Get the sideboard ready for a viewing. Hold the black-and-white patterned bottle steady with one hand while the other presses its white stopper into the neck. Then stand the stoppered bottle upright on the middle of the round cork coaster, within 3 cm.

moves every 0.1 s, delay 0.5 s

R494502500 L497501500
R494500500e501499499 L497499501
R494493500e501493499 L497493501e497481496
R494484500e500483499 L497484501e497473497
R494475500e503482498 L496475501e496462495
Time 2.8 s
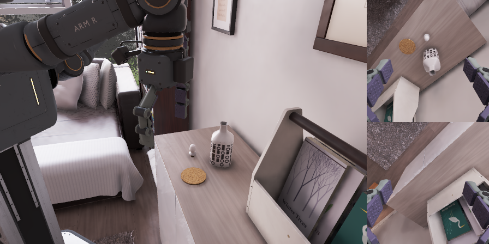C528 R493558350500600500547500588106e415526359 L496558484501600500547500588106e429530522

R494469500e505484497 L496468500e494454493
R494468499e504481497 L496466500e494452492
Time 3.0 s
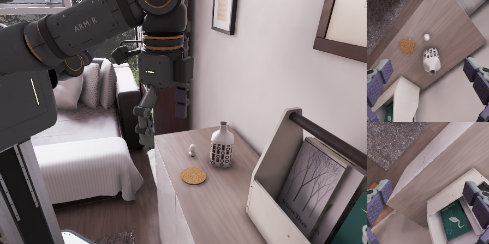C528 R493558350500600500547500588106e415527359 L496558484500600500547500588106e429530522

R494471499e502477498 L497469500e495456494
R494474500e500472499 L497472501e497461496
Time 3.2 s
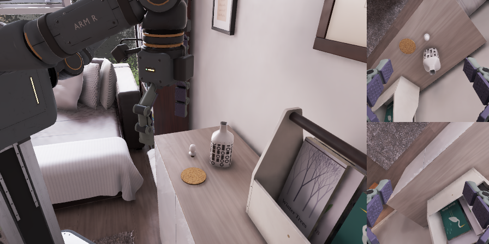C528 R493557350500600500547500588106e415526359 L496557484500600500547500588106e429529522

R494479501e496461502 L497478501e500469499
R494486501e495467503 L497486501e500476499
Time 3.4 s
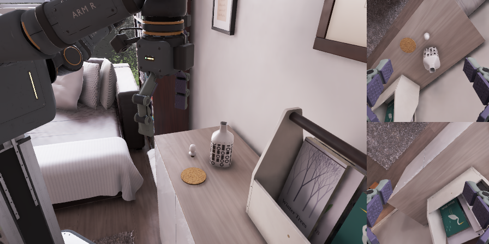C528 R493552350500600500547500588106e415522359 L496552484500600500547500588106e429525522

Re496479502 L497494501
hold
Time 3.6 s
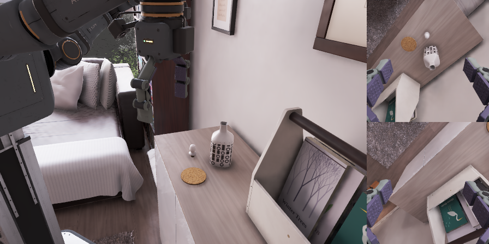C528 R493546350500600500547500588106e416520358 L496546484500600500547500588106e428518522

hold
hold
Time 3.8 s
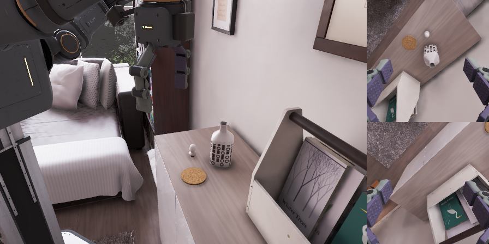C528 R493540350500600500547500588106e416512358 L496540484500600500547500588106e428512522

L498503501
L503512501501498499500
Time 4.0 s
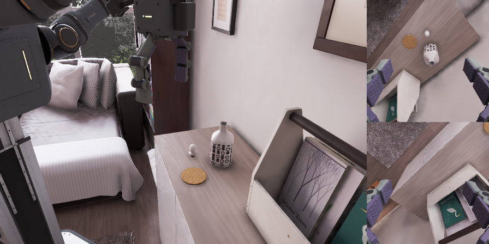C528 R493539350499600500547500588106e415509359 L496539484500600500547500588106e429511522

L511528502502494499500
L521549501503490498500
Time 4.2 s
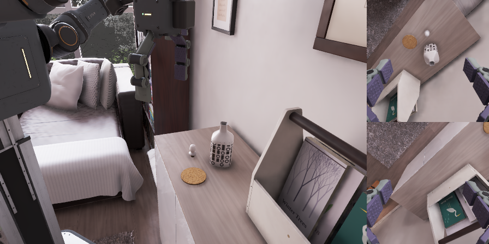C528 R493538350499600500547500588106e415507359 L496538484500600500547500588106e429510522

L530571500504486496500
L534590498504483494500
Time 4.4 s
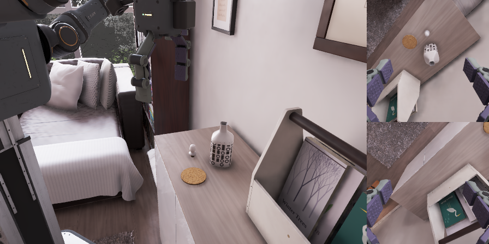C528 R493538350499600500547500588106e415507359 L496538484500600500547500588106e429510522

L533606495504480493500
L526616492503478491500e517560499
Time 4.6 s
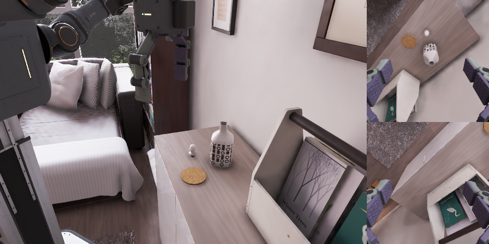C528 R493538350500600500547500588106e415507359 L498541484501600501545499589106e430512522

Re500501500 L517621488502477489500e510568499
L507620484499478487500
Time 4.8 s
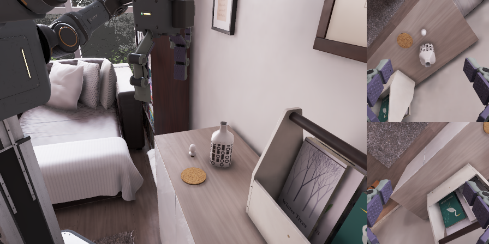C528 R493538350500600500547500588106e415507359 L501548484501600502541498591106e432514522

L499613482497479487500
L491601481495480488500
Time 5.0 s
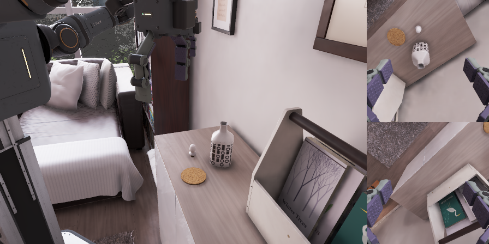C528 R493538350500600500547500588106e415507359 L508563483504600505531494595106e436522523

L486586480494482489500
L485568482495485490500
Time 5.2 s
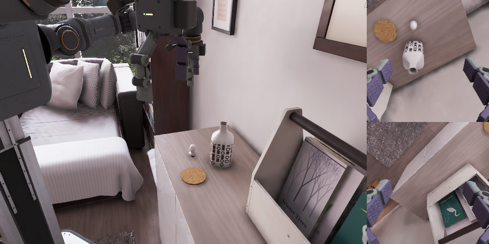C528 R494538350500600500547500588106e415507359 L513583482507599507518491598106e440531523

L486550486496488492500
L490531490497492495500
